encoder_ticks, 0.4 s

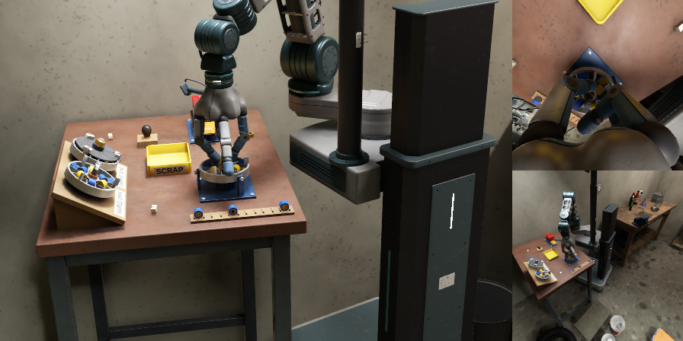R joints -38 -76 11 112 0 57 -135, 53 418 71, 0 0 -100, -36 -93 0, 10, tips 0 -13 157, -23 0 99, 0 16 159, -122 0 139. Torso joints 547. Base. Camera -1363 1110 714, 81 -44 -40, -49 -87 -3
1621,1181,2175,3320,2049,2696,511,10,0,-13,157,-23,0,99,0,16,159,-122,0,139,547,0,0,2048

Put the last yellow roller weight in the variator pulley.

1621,1181,2178,3322,2049,2692,517,7,0,-15,158,-23,0,99,0,10,155,-126,0,136,546,0,0,2048
